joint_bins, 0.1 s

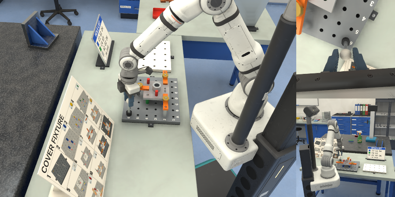R joints -62 30 111 0 39 -30, 291 441 957, 0 1 -100, -100 -4 0, 31. Torso joints 543. Base. Camera -497 773 1816, 63 -34 -70, -44 -90 4

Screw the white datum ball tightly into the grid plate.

128 128 129 129 127 81 71 128 128 128 128
